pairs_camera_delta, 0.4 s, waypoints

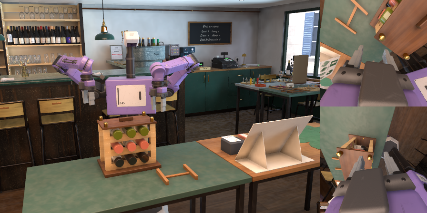R -397 -25 1643, 2 98 22, -66 -15 74, 60. L -9 11 1635, 2 97 23, -74 -14 66, 60. Base. Camera 1507, -2 -98 -22

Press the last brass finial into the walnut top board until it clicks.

done
